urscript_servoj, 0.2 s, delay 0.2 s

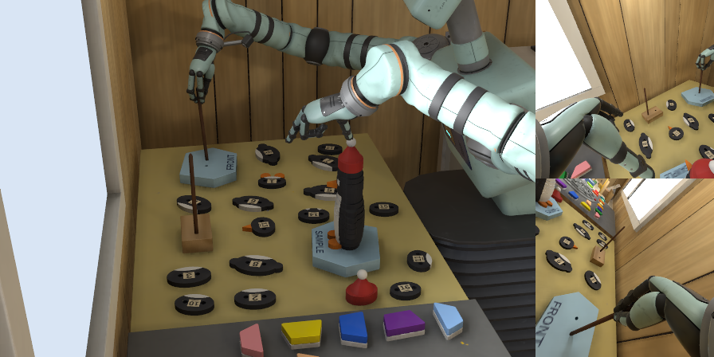R joints 87 61 -34 76 123 -94 -1, 668 -223 184, 9 3 -100, 50 86 7, 0, tips 12 34 104, 18 41 105, 3 44 105. L joints 132 116 -82 125 135 -72 71, 465 268 291, 0 -50 -87, -100 0 0, 61, tips 13 11 103, 13 -89 104, 5 -36 63. Torso joints 101. Base. Camera 625 1424 805, -6 -89 -45, -100 8 -2
servoj([1.5172, 1.0701, -0.5852, 1.3292, 2.1482, -1.6428, -0.0163]) # right
rq_move(255) # right
set_thumb([0.012, 0.034, 0.104]) # right
set_index([0.018, 0.041, 0.105]) # right
set_middle([0.003, 0.044, 0.105]) # right
servoj([2.3025, 2.0266, -1.4275, 2.1739, 2.3494, -1.2637, 1.2398]) # left
rq_move(63) # left
set_thumb([0.013, 0.011, 0.103]) # left
set_index([0.013, -0.089, 0.104]) # left
set_middle([0.005, -0.036, 0.063]) # left
set_torso([0.101])
set_base([0.000, 0.000, 0.0000])

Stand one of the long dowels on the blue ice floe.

servoj([1.5049, 1.0805, -0.5802, 1.3449, 2.1501, -1.6383, -0.0160]) # right
set_thumb([0.013, 0.040, 0.102]) # right
set_index([0.017, 0.037, 0.103]) # right
set_middle([0.004, 0.041, 0.103]) # right
rq_move(62) # left
set_thumb([0.013, 0.010, 0.103]) # left
set_index([0.014, -0.089, 0.104]) # left
set_base([0.000, 0.000, 0.0001])
